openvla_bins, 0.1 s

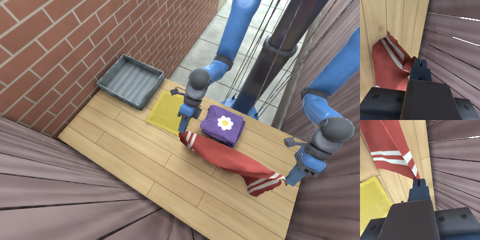R 10 37 704, -27 81 52, -41 39 -82, 2. L 393 215 593, -32 84 43, -38 30 -87, 2. Base. Camera 977, -3 -41 -91

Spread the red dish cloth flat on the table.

130 122 124 126 127 129 14 130 123 127 127 127 128 9 128 128 128
